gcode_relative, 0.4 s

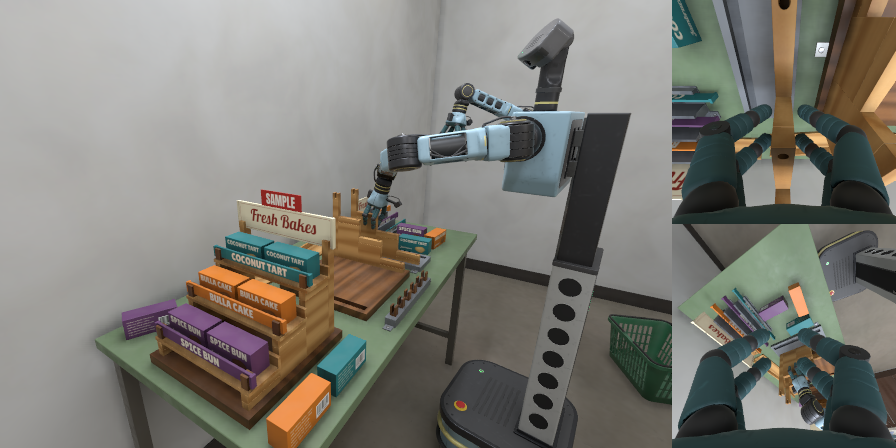R 444 -279 408, 9 22 -97, -93 37 0, 29, tips 19 -22 131, 19 22 131, -19 23 131, -19 -23 131. L 556 150 126, 25 3 -97, -13 99 0, 26, tips 19 22 131, 19 -20 131, -19 -21 131, -19 20 131. Base. Camera -155 1209 532, 61 -73 -31, -76 -65 0

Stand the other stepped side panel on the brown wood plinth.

T1 G91 G1 X0.0 Y0.0 Z0.0 A0.0 B0.0 C0.0 S29.0
T2 G91 G1 X0.0 Y0.0 Z0.0 A0.0 B0.0 C0.0 S13.0
T2 M100 (thumb) 0.0 -6.7 -0.2
T2 M100 (index) 0.0 3.0 0.1
T2 M100 (middle) 0.0 3.1 0.1
T2 M100 (ring) 0.0 -6.3 0.1
